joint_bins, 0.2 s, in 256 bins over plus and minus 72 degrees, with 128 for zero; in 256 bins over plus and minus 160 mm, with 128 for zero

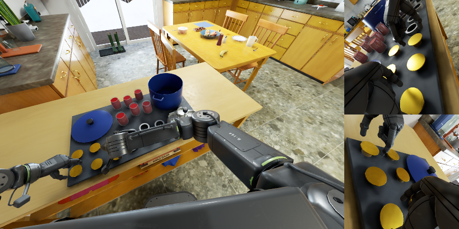R joints 62 -5 -94 96 33 -66 52, 350 228 53, 1 1 -100, 57 82 2, 36, tips 13 6 105, 13 73 106, 5 37 63, -9 34 56, -17 33 50. L joints -47 46 40 123 83 -64 -44, 302 391 51, 1 -1 -100, -77 64 -2, 36, tips 13 -6 105, 13 -73 106, 5 -37 63, -8 -34 55, -18 -33 50. Torso joints 720. Base. Camera 127 -6 583, 62 -8 -78, -12 -99 0

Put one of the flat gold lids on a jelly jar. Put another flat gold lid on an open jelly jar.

126 128 127 126 126 129 127 111 128 130 128 128 127 128 128 128 128 128 128 128 128 128 128 129 127 125 126 127 130 126 111 128 126 128 128 129 128 128 128 128 128 128 128 128 128 128 128 128 128 128
